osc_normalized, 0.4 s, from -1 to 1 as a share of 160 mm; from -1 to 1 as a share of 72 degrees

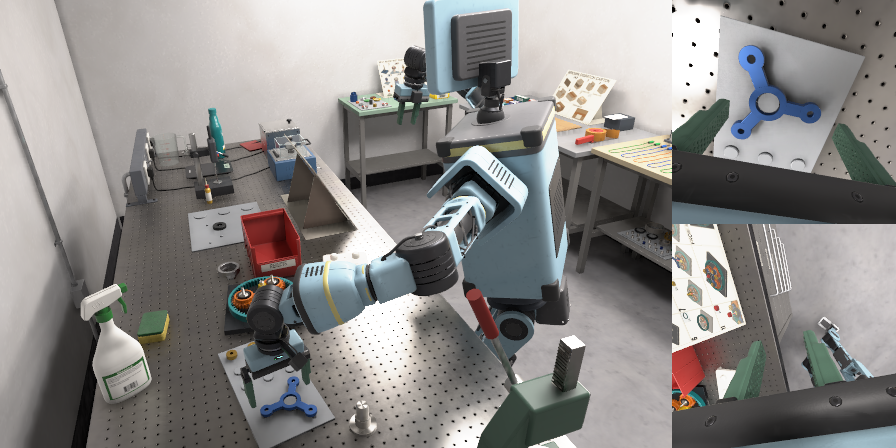R 367 -250 365, 19 -1 -98, -69 -72 -12, 41. L 291 723 65, 1 -1 -100, 57 82 0, 110. Base. Camera -192 1319 833, 43 -78 -46, -89 -46 -5

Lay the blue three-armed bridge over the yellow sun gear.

[0.000, 0.000, 0.000, 0.000, 0.000, 0.000, 0.25, -0.010, 0.011, -0.015, 0.004, 0.002, -0.001, -1.00, 0.000, 0.000, 0.000]
